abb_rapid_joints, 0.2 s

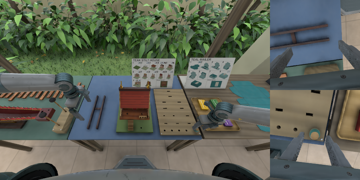R joints 69 79 -111 121 -119 58 -128, 372 -456 840, 0 0 -100, 0 -100 0, 60. L joints 95 62 -119 127 76 -69 -24, 454 330 963, 0 0 -100, -100 2 0, 128. Torso joints 829. Base. Head 0 50. Camera 131 -1 1550, 64 0 -77, 0 -100 0
T_ROB_R: MoveAbsJ [68.7,78.5,-110.7,120.7,-118.5,57.8,-128.5], vmax, fine, tool0;
T_ROB_R: g_MoveTo 59.5;
T_ROB_L: MoveAbsJ [95.0,62.0,-118.7,126.8,76.5,-69.3,-24.2], vmax, fine, tool0;
T_ROB_L: g_MoveTo 127.8;
Set_torso [828.9];
Set_base [0.0,0.0,0.0];
Set_head [0.0,50.0];

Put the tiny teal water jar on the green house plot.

T_ROB_R: MoveAbsJ [68.2,78.0,-110.9,120.2,-118.9,57.3,-128.2], vmax, fine, tool0;
Set_base [-0.2,0.0,0.0];
